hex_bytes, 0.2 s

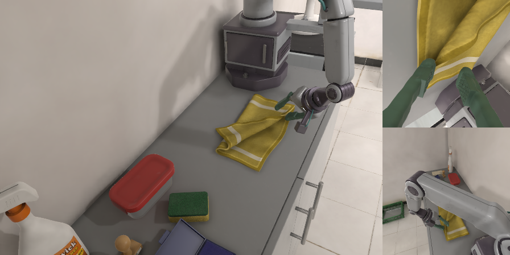R 225 569 718, -37 69 62, -65 -67 36, 30. Camera 1434, -7 64 76, 99 11 0

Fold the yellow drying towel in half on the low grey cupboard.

80A8657709037E77E7B3A
